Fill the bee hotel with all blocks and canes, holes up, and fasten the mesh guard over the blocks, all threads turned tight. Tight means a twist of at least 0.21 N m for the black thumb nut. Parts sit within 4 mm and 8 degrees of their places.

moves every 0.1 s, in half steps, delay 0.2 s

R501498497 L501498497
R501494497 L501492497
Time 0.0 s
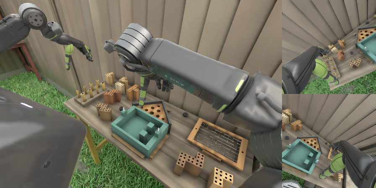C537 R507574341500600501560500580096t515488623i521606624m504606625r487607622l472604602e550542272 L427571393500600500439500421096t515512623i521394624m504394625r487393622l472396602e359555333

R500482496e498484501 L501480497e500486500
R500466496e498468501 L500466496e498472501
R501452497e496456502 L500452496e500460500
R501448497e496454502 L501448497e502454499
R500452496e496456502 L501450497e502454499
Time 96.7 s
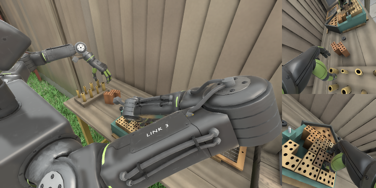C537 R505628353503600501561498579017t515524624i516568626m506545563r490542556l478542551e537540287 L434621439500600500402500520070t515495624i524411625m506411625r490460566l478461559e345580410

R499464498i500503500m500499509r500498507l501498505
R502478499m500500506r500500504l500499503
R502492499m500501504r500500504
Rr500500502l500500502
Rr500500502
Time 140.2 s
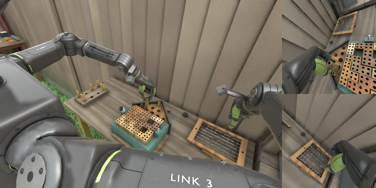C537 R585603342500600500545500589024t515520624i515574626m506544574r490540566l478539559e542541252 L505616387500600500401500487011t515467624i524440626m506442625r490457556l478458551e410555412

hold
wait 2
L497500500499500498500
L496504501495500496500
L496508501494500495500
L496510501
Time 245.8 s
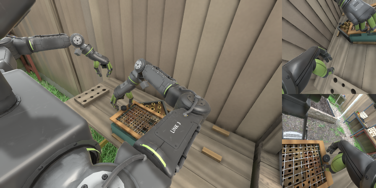C537 R477620376500600500403500478046t515516625i524577625m507577625r490541565l479539559e534575320 L443604426500600500401500486025t515473624i523433625m506433625r490460566l478461560e352554388

R500498497
hold
Rt500506500i500495500m500495500
R500500497
Ri500495500m500495500
R499500496t500505500i500495500m500495500
Rt500505500i500495500m500495500
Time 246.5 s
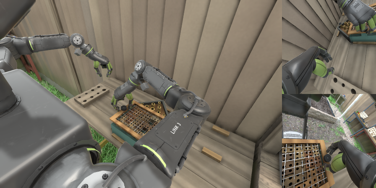C537 R477621376500600499403500478037t515521625i524573625m507573625r490541565l479539559e534575320 L442604426500600500401500486025t515473624i523433625m506433625r490460566l478461560e352554388

Rt500505500i500495500m500495500
Rt500506500i500494500m500495500
Rt500506499i500495500m500495500
R500500497500508500500t500501499i500494500m500495500
R499500498500546500500t500503499i499499500m500499500e533494473
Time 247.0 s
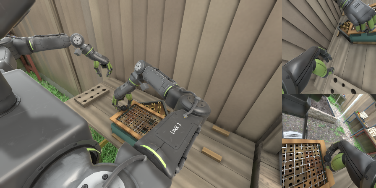C537 R477621376500600500403500478025t515526625i524566626m507566625r490541565l479539559e534575320 L443604426500600500401500486025t515473624i523433625m506433625r490460566l478461560e352554388

R502500499502584499500t502515496i499494498m499495498r500500499l500500499
R503500498503584500500t504528491i498491496m499490495r500500497l501500497
R502500499501566502500t506534487i497485494m499486493
R499498498501556502500t508531488r500500497
R499498498502552499500t510530489r500500497l501500497e518476484
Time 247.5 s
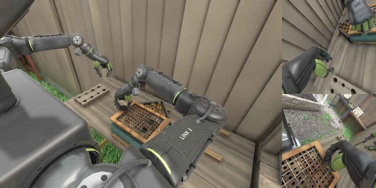C537 R477621375500600499406500535020t510529624i524563625m506564625r490541563l479539557e545573310 L443604426500600500401500486025t515473624i523433625m506433625r490460566l478461560e352554388

R500498500502540499500t512530489m499486494
R500496500501526502500t512531488r500500497
R500496500501520502500t513531488r500501497l500500498
R500498500500518500500
R499498498500518500500
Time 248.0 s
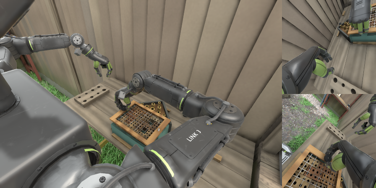C537 R477621375500600500422500562019t510529624i524563625m506563625r490540560l479539554e548569307 L442604426500600500401500486025t515473624i523433625m506433625r490460566l478461560e352554388

R499496498500518500500r500501498l500501499e500486503
R499496498500518500500
R499498498500518500500
R499496498500518500500t514532487i497486495r499501499l500501499
R499496498500518500500
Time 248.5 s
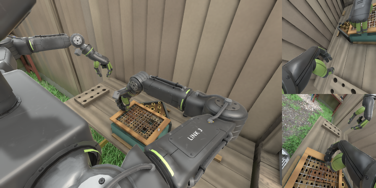C537 R477621376500600500433500574019t510529624i524563625m505563624r490542557l479540552e548567307 L443604426500600500401500486025t515473624i523433625m506433625r490460566l478461560e352554388

R500498497500496500500
hold
hold
hold
hold
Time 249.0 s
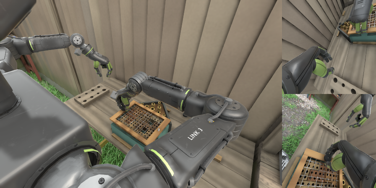C537 R477621376500600499435501576020t512529624i524563625m505563625r490542556l478541551e548567307 L443604426500600500401500486025t515473624i523433625m506433625r490460566l478461560e352554388

R499498498500516500500t514531487i498484494l500501500
R499498498500532500500
R498498497500536500500
R498498497500534500500
R498498497500534500500
R498498497502532499500
